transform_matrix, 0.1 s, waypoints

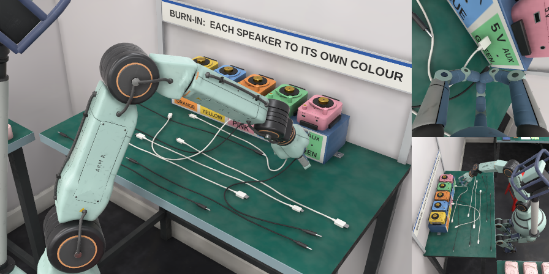R 562 -236 50, 67 -2 -75, 31 -90 31, 0, tips 0 -9 133, 5 3 131, -8 6 133. Base. Camera -481 -704 828, 67 50 -54, 60 -80 1
matrix: 0.678 0.313 0.665 0.562 0.439 -0.898 -0.024 -0.236 0.590 0.308 -0.746 0.050; gripper: 0.000; thumb: 0.000 -0.009 0.133; index: 0.005 0.003 0.131; middle: -0.008 0.006 0.133
base: 0.000 0.000 0.000

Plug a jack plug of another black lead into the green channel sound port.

matrix: 0.658 0.305 0.689 0.574 0.444 -0.896 -0.028 -0.236 0.608 0.324 -0.725 0.044; thumb: 0.000 -0.003 0.129; index: 0.001 0.001 0.128; middle: -0.001 0.000 0.127
